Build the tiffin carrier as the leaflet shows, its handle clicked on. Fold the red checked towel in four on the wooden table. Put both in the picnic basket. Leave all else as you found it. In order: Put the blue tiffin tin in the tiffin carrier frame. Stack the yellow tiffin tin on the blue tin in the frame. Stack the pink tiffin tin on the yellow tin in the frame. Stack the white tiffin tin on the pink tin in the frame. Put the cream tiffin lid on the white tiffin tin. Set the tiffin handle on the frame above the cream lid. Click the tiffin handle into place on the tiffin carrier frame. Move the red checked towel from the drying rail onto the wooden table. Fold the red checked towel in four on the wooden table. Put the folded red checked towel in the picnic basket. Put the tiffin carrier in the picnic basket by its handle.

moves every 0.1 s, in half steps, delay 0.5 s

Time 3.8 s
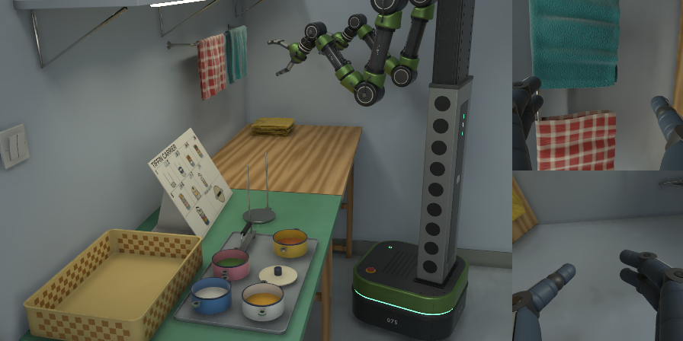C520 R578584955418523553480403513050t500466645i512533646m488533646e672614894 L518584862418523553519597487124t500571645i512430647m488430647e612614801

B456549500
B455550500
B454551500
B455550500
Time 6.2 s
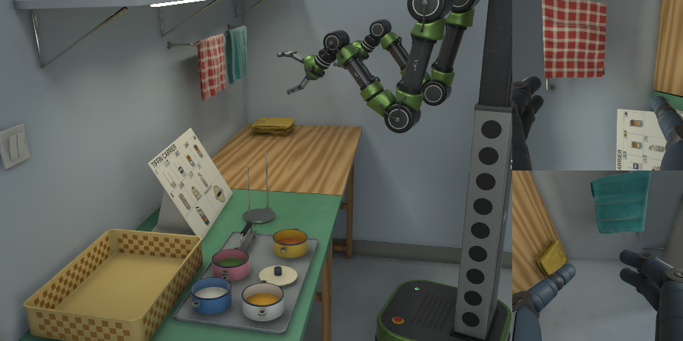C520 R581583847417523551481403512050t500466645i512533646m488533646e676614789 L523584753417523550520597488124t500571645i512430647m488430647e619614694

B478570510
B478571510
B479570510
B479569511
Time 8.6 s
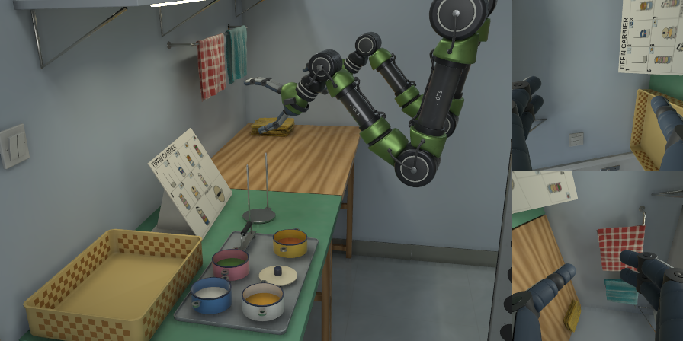C520 R544584725412523541479403510050t500466645i512533646m488533646e646614677 L498584624412523541521597490124t500571645i512430647m488430647e599614577

hold
hold
hold
hold
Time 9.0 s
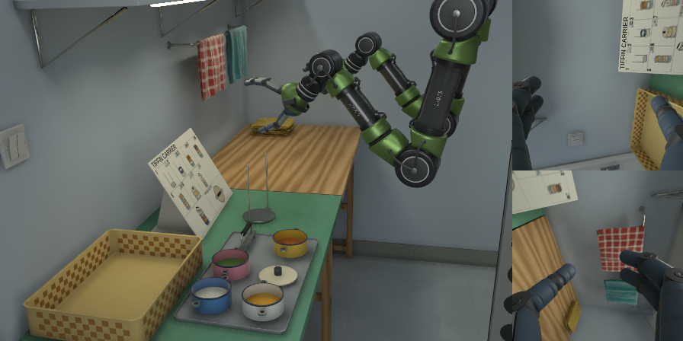C520 R544583724412523541479403510050t500466645i512533646m488533646e646614677 L498584624412523541521597490124t500571645i512430647m488430647e599614577

R501508498e499508502 L501508498e499508502
R503522499e499524502 L503522499e499524502
R503542499e500540500 L503542499e500540500
R503556499e504552498 L503556499e504552498
R503562499e507554497 L503562499e507554497
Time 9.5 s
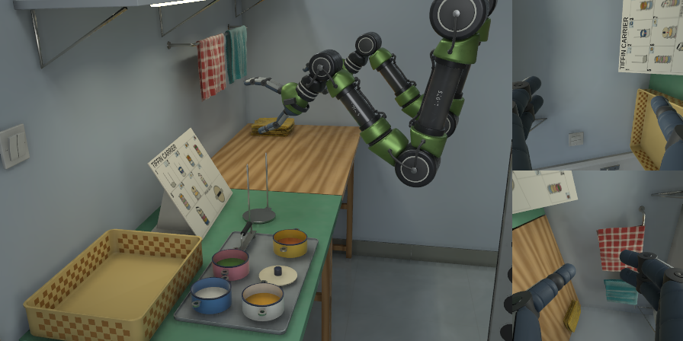C520 R544583724412523541479403510050t500466645i512533646m488533646e646614677 L498584624412523541521597490124t500571645i512430647m488430647e599614577

R501560498e504554498 L503560499e504554498
R503554499e500552500 L503554499e500552500
R503552499e499552502 L501552498e499552502
R503550499e497552501 L501550498e497552501
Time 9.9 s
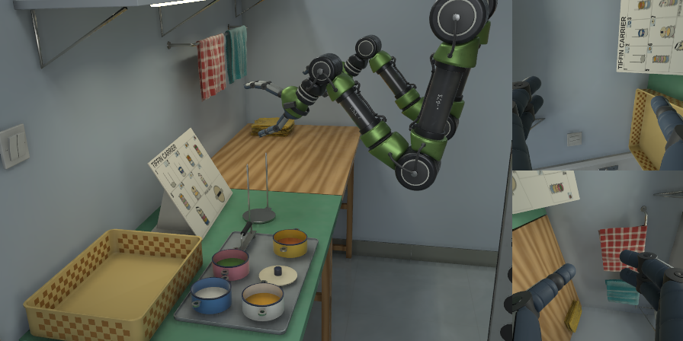C520 R544588724412523541479403510050t500466645i512533646m488533646e646619677 L498589624412523541521597490124t500571645i512430647m488430647e600619576

R501544498e493552503 L501544498e493552503
R501532498e487546506 L503532499e490546505
hold
hold
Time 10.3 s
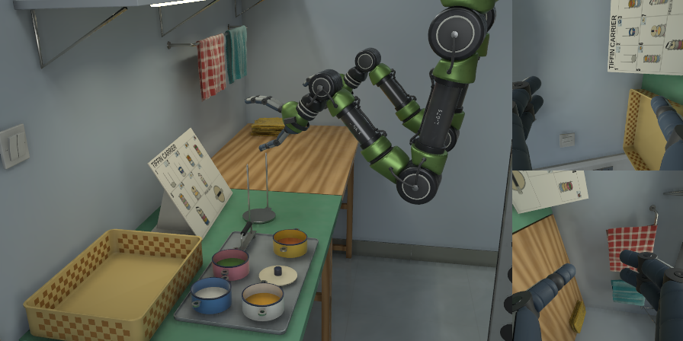C520 R544597724412523541479403510050t500466645i512533646m488533646e647626676 L498598624412523541521597490124t500571645i512430647m488430647e601626576

hold
hold
hold
hold
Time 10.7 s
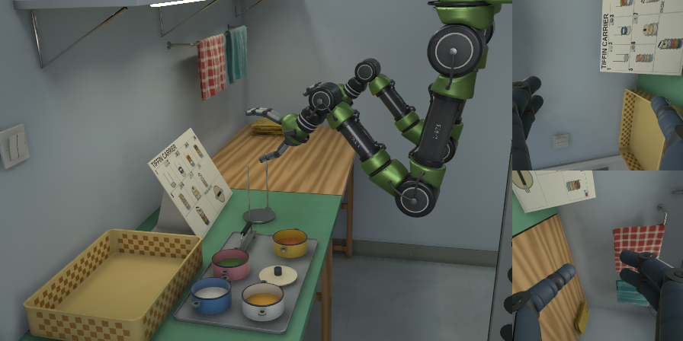C520 R544606724412523541479403510050t500466645i512533646m488533646e646637677 L498606624412523541521597490124t500571645i512430647m488430647e599637577

L487506494504494498500
L471512486510488492500
L443530471520474484500
L422548455527462477500
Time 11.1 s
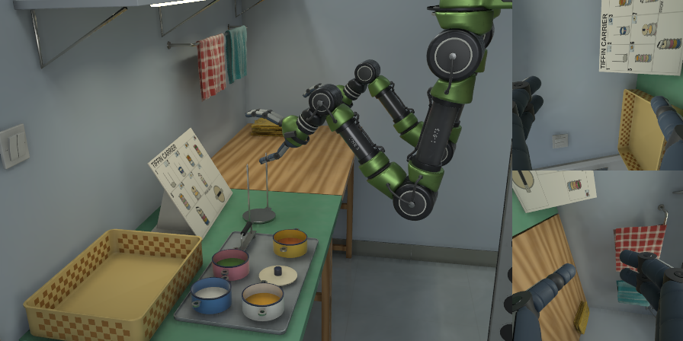C520 R544606724412523541479403510050t500466645i512533646m488533646e646637677 L498606624412523541521597490124t500571645i512430647m488430647e599637577

L405566437534450469500
L399576424539444465500
L404582412542438460500
L411586405542436460500
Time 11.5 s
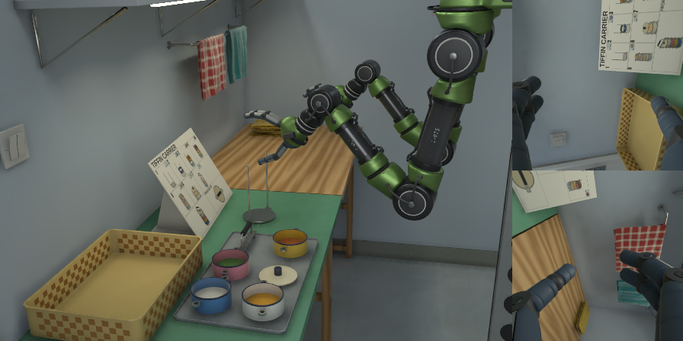C520 R544606724412523541479403510050t500466645i512533646m488533646e646637677 L495608623411524538524597494124t500571645i512430647m488430647e597636577

L420588399543432459500
L429590395543430459500
L441592391544428457500
L454594387545426455500
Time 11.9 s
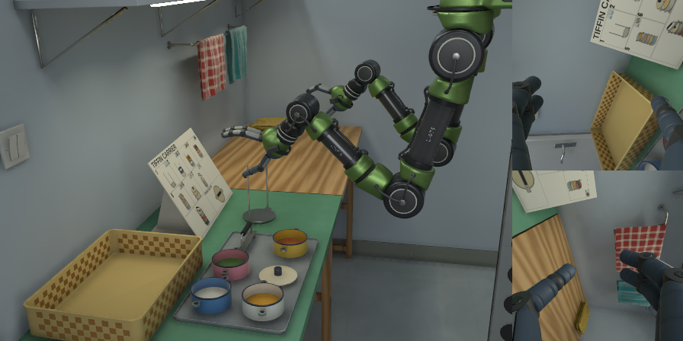C520 R544606724412523541479403510050t500466645i512533646m488533646e646637677 L480617614408533521537591518124t500571645i512430647m488430647e591635577

L466592386546424454500
L479590389545422453500
L491584395546422451500
L502578401546422451500
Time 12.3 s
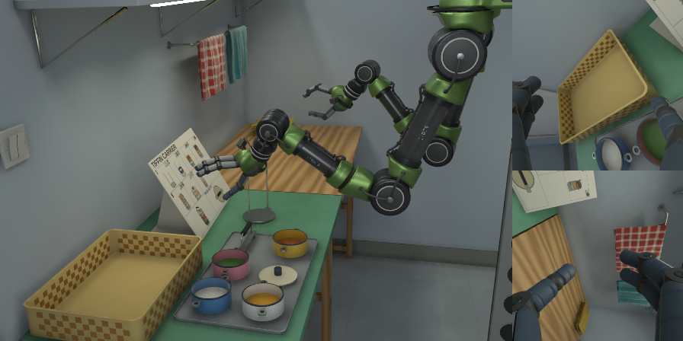C520 R544606724412523541479403510050t500466645i512533646m488533646e646637677 L465633597415553496542572555124t500571645i512430647m488430647e581632575

L512570408546422451500
L518562412545422453500
L524552422544426454500
L525540435539434458500
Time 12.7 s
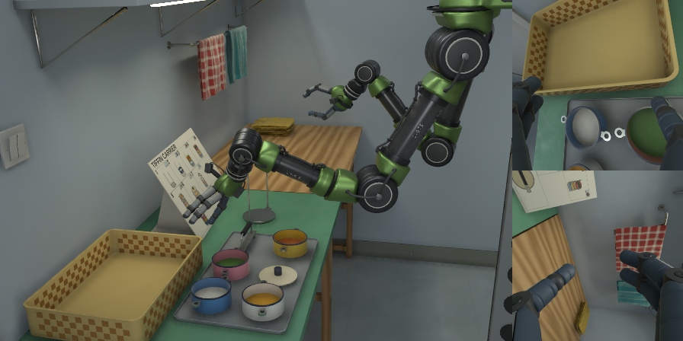C520 R544606724412523541479403510050t500466645i512533646m488533646e646637677 L458652575443579480523539589124t500571645i512430647m488430647e568626569

L522526455530450467500
L517514470521466478500
L511506486512480489500
hold
